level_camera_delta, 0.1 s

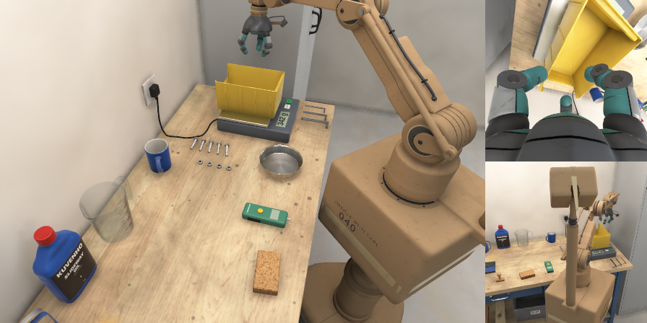R 52 562 1194, -5 98 -18, -30 -18 -94, 60, tips 0 -41 120, 35 20 120, -35 20 120. Camera 1736, 0 69 72, 100 0 0

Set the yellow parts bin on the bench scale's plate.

R500494500500500500499t500500500i499500500m500500500
